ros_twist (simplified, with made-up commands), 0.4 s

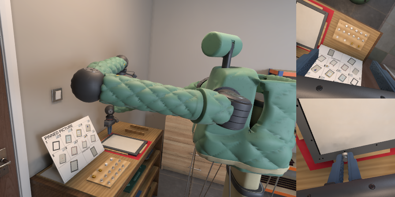R 830 -475 74, 0 0 -100, 19 98 0, 10. L 634 -97 510, 0 0 -100, 0 100 0, 110. Base. Camera 317 983 794, 13 -96 -25, -99 -15 6

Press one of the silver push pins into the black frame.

right_twist: {linear: {x: 0.005, y: -0.007, z: 0.000}, angular: {x: 0.00, y: 0.00, z: 0.00}}
right_gripper: {position: 0.000}
left_twist: {linear: {x: -0.001, y: 0.001, z: 0.000}, angular: {x: 0.00, y: 0.00, z: 0.00}}
left_gripper: {position: 0.110}
cmd_vel: {linear: {x: 0.000, y: 0.000}, angular: {z: 0.000}}
